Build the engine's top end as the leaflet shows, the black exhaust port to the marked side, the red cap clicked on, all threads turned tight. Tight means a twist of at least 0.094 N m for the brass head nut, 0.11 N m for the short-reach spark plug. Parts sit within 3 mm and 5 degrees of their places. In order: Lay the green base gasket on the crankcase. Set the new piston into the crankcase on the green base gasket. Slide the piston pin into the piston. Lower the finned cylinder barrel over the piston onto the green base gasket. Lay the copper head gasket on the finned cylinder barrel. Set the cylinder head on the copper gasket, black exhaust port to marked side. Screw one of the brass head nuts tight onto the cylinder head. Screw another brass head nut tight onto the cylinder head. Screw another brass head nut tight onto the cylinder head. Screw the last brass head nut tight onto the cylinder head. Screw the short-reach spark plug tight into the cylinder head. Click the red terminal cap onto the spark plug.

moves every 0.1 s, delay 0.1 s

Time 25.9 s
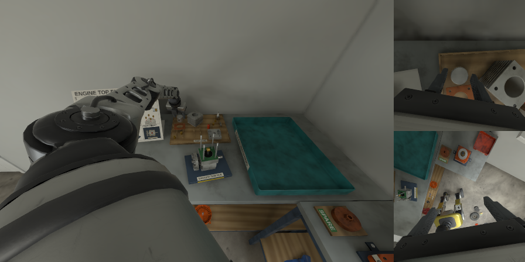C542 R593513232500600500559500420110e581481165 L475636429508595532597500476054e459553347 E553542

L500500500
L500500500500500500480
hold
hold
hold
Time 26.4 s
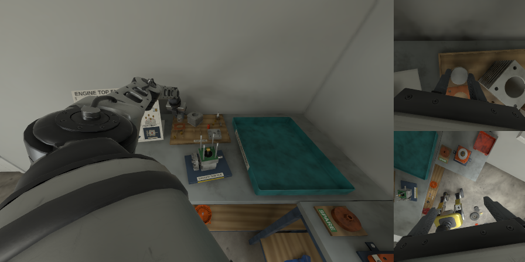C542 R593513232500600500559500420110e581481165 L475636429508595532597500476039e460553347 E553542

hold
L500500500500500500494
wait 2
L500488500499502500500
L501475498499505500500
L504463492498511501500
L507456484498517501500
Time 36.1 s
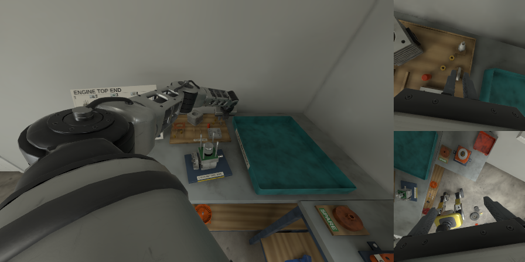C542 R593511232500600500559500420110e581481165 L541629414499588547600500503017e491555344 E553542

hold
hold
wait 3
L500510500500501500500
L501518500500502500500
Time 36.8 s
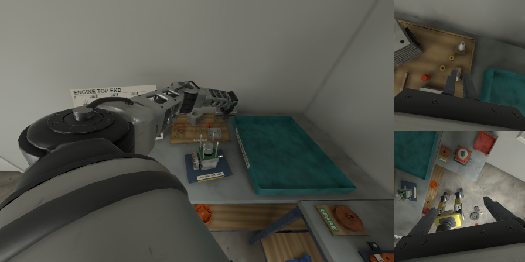C542 R593511232500600500559500420110e581481166 L542630414499588548600500502017e491555344 E553542

L501518500
L501513500
L500507500
hold
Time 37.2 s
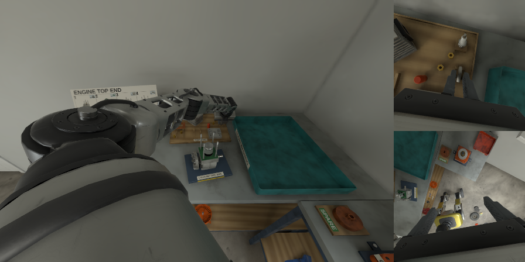C542 R593511232500600500559500420110e581481165 L542637414500588547600500500017e494560342 E553542

hold
L500500500500500500483
hold
hold
hold
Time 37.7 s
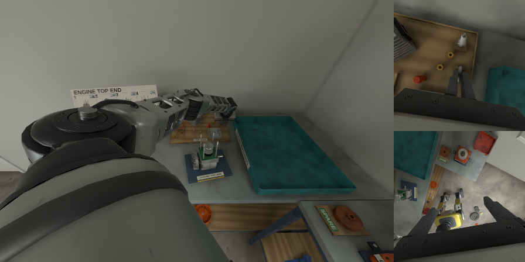C542 R593511232500600500559500420110e581481165 L542637414500588548600500500009e495560341 E553542

hold
hold
L500489500500502501500e494489505
L500476499499506501500
L497465493496514501500
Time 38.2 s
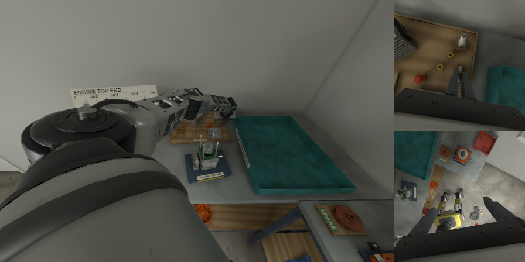C542 R593511232500600500559500420110e581481165 L542635414500588548600500499008e494558342 E553542

L494459485494521502500
L490458477494524502500
L487462470495524502500
L483468464496522501500
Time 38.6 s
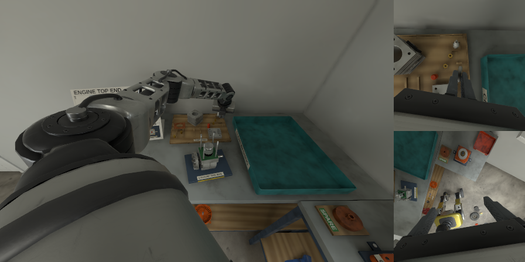C542 R593511232500600500559500420110e581481165 L540618408510591540596502472008e476547348 E553542

L481472460497520500500
L480476458498518500500
L479480457498517500500
L478483457498518499500
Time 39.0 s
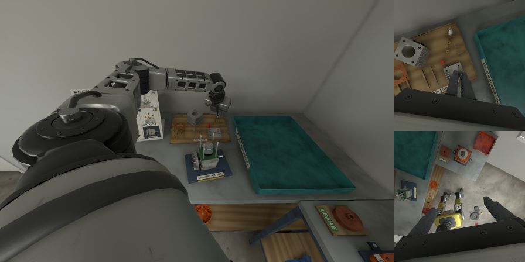C542 R593511232500600500559500420110e581481165 L530604389522592531581501441008e449540346 E553542

L478484456498519499500
L478484455499518499500
L478484455500517498500
L478485456500516498500
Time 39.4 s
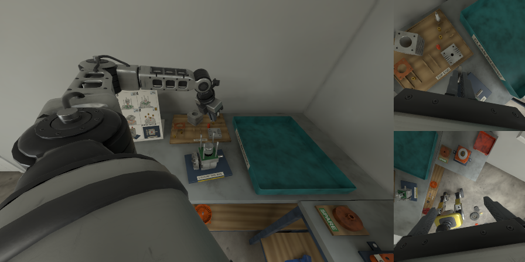C542 R593511232500600500559500420110e581481165 L520597369531592523562499422008e431538338 E553542

L478485456500514498500
Re500500499 L478486456501514498500e466500471
L478488456501516497500
L481492460502519496500
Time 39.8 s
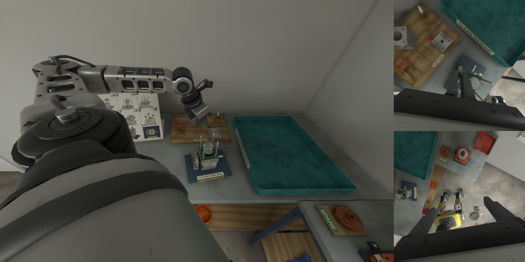C542 R593511232500600500559500420110e581481165 L511592353537591518546499411008e419537329 E553542

L484496466502519496500
L490501478502514497500
L495504489501509498500
L498504496
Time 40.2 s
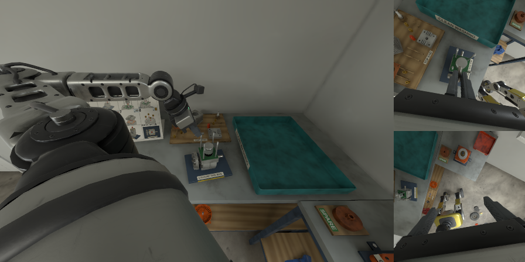C542 R593511232500600500559500420110e581481166 L504590338546588510522500402008e408537317 E553542

hold
hold
hold
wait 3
L499509500
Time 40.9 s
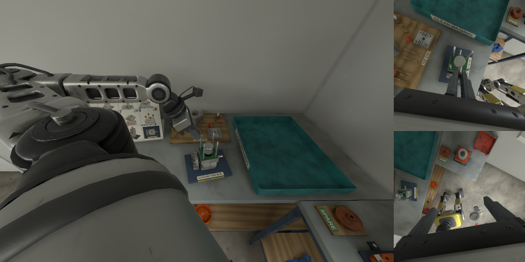C542 R593511232500600500559500420110e581481165 L503591337547588508518500402008e408536315 E553542

L498520500501500500500e499501500
L498527500e500501502
L499529500e503499506
L500529500e505498509
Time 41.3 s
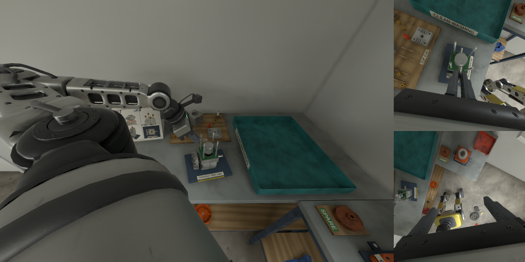C542 R593511232500600500559500420110e581481165 L503599337547588509518500402008e408536317 E553542

L500527500e506501510
L502519500
L505510501
L507505501
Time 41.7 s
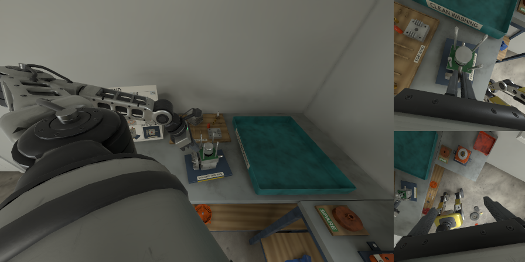C542 R593511232500600500559500420110e581481165 L503609337547588509518500402008e410537320 E553542

L507502501
L506500501
L506499502
hold
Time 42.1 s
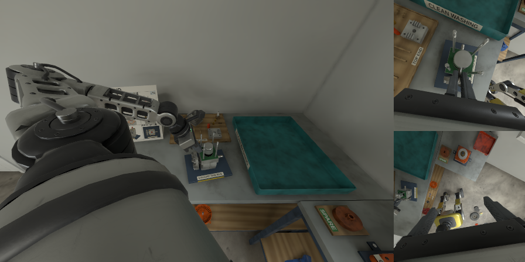C542 R593511232500600500559500420110e581481165 L506611338547588509518500402008e414537324 E553542

hold
L500500500
hold
L500500500500500500510
L500500500500500500509
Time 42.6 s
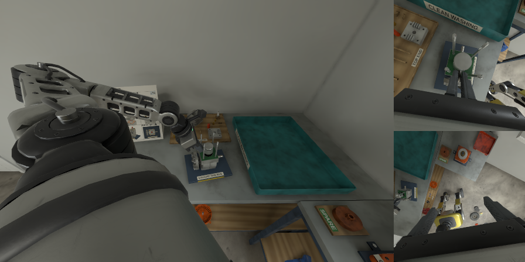C542 R593511232500600500559500420110e581481165 L507611338547588509518500402008e414537324 E553542

hold
hold
L498500499
L491503498
L484505497
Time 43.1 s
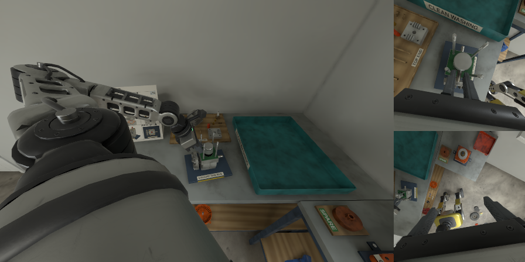C542 R593511232500600500559500420110e581481165 L506611338547588509518500402017e413537323 E553542

L482506496
L484505496
L490503498
hold
